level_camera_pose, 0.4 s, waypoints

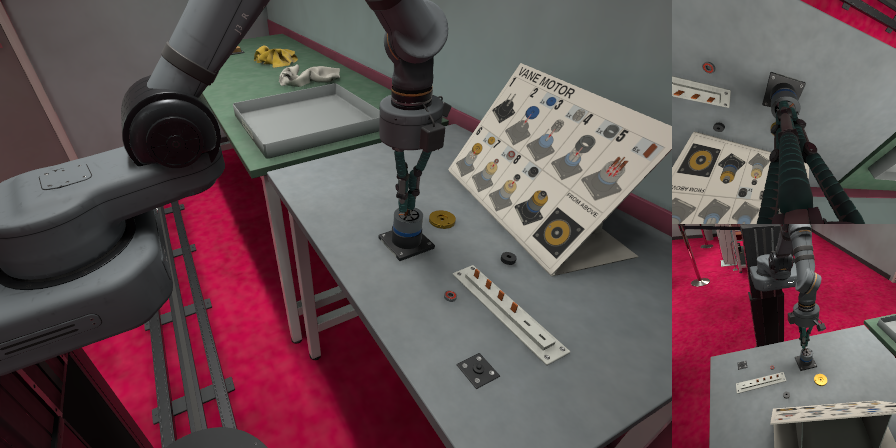R 113 421 618, 2 100 3, -100 2 8, 4. Base. Camera 535, -3 60 80, 100 5 0
R528605405502600503400502508004 B500500500

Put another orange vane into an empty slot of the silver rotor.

R528608405502600503400502508000
